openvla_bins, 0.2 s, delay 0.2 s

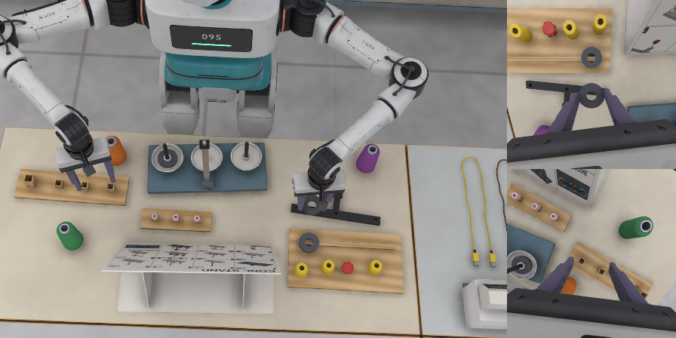R -429 33 1672, -1 49 87, -95 26 -16, 80. L 162 95 1692, -3 42 91, -99 8 -7, 57. Base. Camera 1677, 4 -42 -91

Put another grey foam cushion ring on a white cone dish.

128 128 128 128 128 128 160 103 100 125 128 128 128 107 128 128 128
